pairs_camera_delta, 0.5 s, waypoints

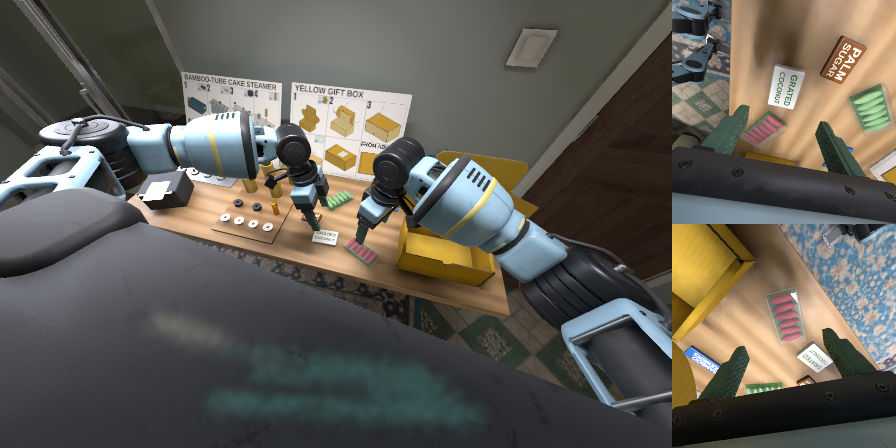R 92 11 567, -9 57 82, -69 55 -46, 88. L -43 -27 613, 23 66 72, 21 -75 62, 80. Base. Camera 574, 0 -62 -78

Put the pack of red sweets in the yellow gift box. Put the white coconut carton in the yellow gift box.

R: position x=+0 y=+27 z=+36 rotation rx=+0.2 ry=+0.0 rz=+0.0 | L: position x=+0 y=+27 z=+35 rotation rx=+0.2 ry=+0.1 rz=-0.1 | base forward=+0 left=+0 turn_left=+0.0
